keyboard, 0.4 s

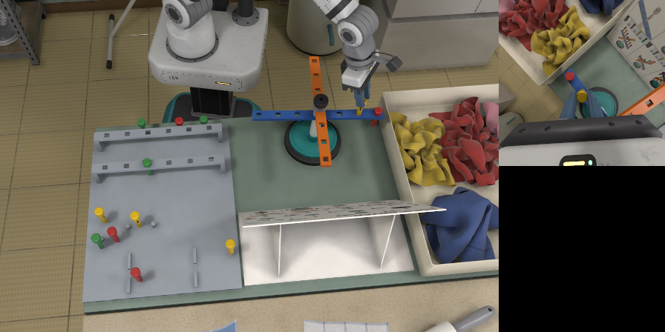R 294 1010 783, 23 96 -13, -52 1 -85, 21. Camera 1208, 1 87 50, 100 -1 0

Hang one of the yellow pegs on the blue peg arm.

> f35 w1 x21
